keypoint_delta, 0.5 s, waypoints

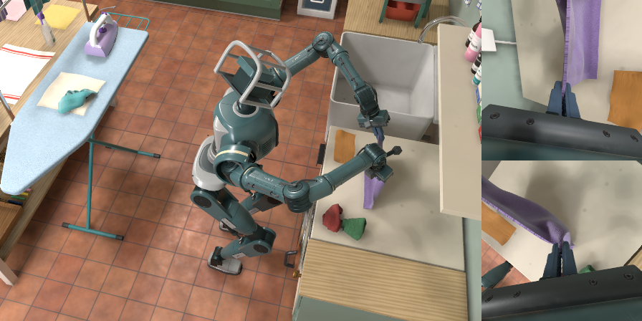R 521 1420 1033, 32 92 23, 61 -1 -79, 4. L 561 1418 1221, 45 86 -26, -76 52 41, 3. Base. Camera 2458, 0 79 61, 100 0 0

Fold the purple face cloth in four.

R544528491508499496501499502 L547527490503497499497502503 B501499500
